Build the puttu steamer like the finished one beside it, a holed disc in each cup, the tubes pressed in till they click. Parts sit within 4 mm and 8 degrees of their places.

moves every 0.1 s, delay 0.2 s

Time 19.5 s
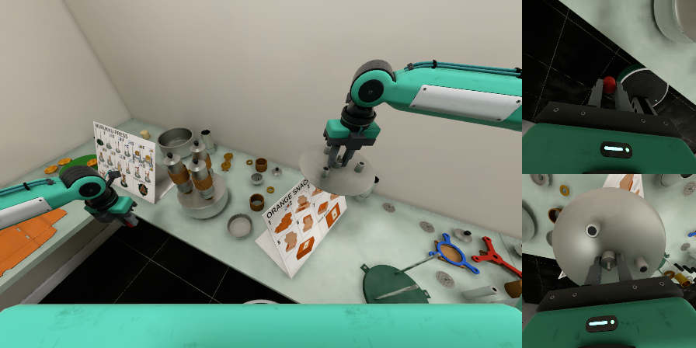C547 R552590343500600500600500499027e633536299 L384643323500600500600500498023e335564247 E500547

B517520500
B521525500
B525530500
B529535500
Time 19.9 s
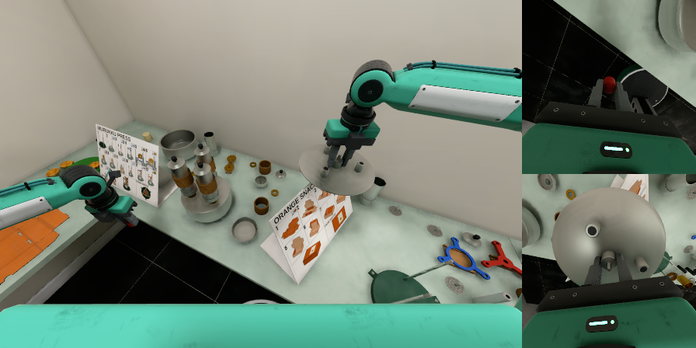C547 R552591343500600500600500499027e633536299 L384643323500600500600500498023e335564248 E500547

B532539500
B535543500
B538546501
B541549501
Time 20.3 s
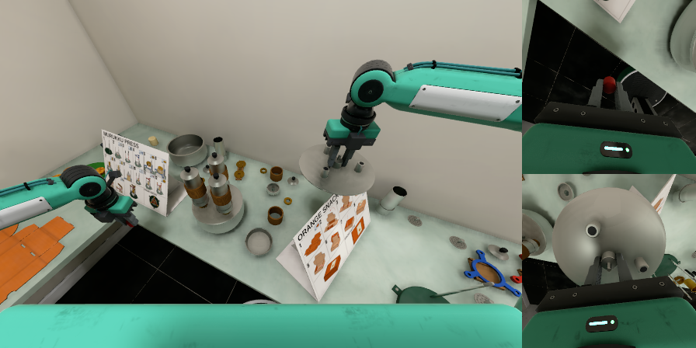C547 R552591343500600500600500499027e636536297 L384643323500600500600500498023e338564246 E500547

B542551500
B544553500
B544553500
B545554500
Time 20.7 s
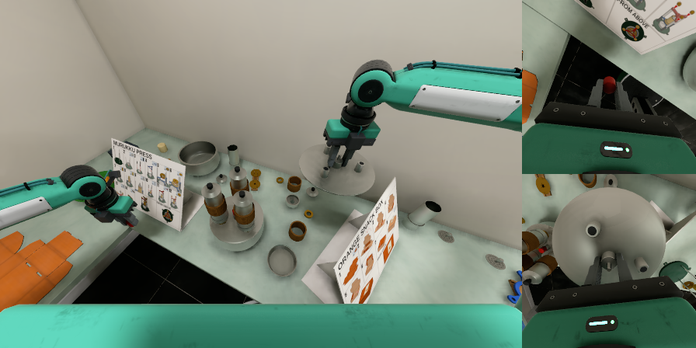C547 R552591343500600500600500499027e634536298 L384643323500600500600500498023e336564247 E500547

B544554500
B543553500
B542551500
B541548501
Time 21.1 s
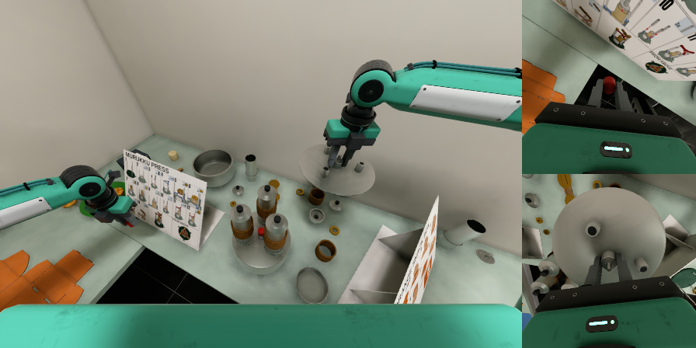C547 R552591343500600500600500499027e634536298 L384643323500600500600500498023e336564247 E500547

B538546501
B535543500
B532539500
B529534500
